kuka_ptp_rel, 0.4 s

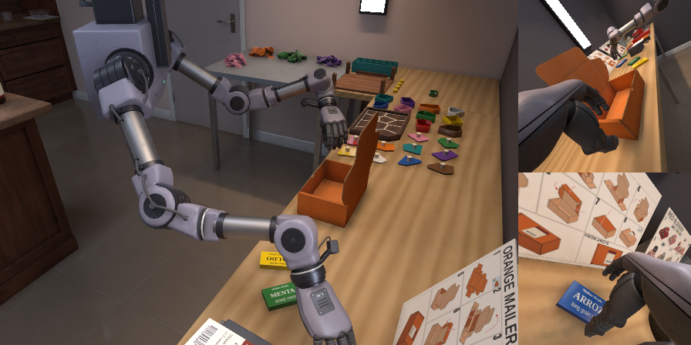R joints 24 44 67 11 -71 51, 501 -713 897, 1 -3 -100, 44 -90 3, 89, tips 15 -5 125, 25 98 125, 5 99 125, -15 99 121, -38 96 106. L joints 49 -6 61 52 -95 -69, 638 39 943, 3 -34 -94, -8 94 -34, 47, tips 15 -16 124, 23 -78 125, 5 -78 125, -14 -78 122, -35 -78 109. Torso joints 439. Base. Camera 356 -1159 1551, 3 86 -51, 100 -3 0

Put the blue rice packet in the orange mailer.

R: PTP_REL {A1 -0.01, A2 -0.25, A3 -0.73, A4 -0.22, A5 0.74, A6 -0.03}
R: GRIP(82.0)
R: SET_thumb({thumb_x -0.1, thumb_y 3.3, thumb_z 0.0})
R: SET_index({index_x -0.2, index_y -5.5, index_z 0.0})
R: SET_middle({middle_x 0.0, middle_y -5.4, middle_z 0.0})
R: SET_ring({ring_x 1.3, ring_y -6.6, ring_z -0.1})
R: SET_little({little_x 1.0, little_y -4.8, little_z 2.0})
